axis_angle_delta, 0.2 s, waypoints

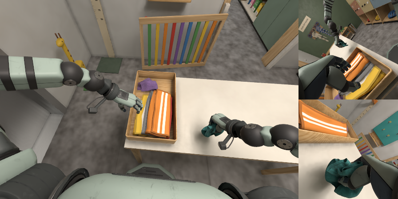R 364 -262 94, 1 0 -100, 93 37 1, 9, tips 13 20 105, 18 42 105, 3 42 106, -11 40 103. L 376 105 175, 1 -7 -100, 3 100 -7, 46, tips 13 -10 105, 17 -69 105, 3 -69 105, -10 -69 102. Base. Head 5 58. Camera 122 5 686, 52 5 -85, 9 -100 0

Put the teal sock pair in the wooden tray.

right position: 0.2 0.1 0.5; rotation: 0.11 0.76 0.64 0.6; gripper: 0.1; thumb: 0.1 1.7 -0.5; index: -0.1 -0.9 -0.4; middle: 0.0 -0.5 -0.2; ring: 0.0 -0.2 -0.1
left position: 0.0 0.0 0.0; rotation: -0.46 -0.16 0.88 0.6; gripper: 4.6; thumb: 0.0 0.1 0.0; index: 0.0 -0.1 0.0; middle: 0.0 0.0 0.0; ring: 0.0 0.0 0.0
base: 0.0 0.0 0.0
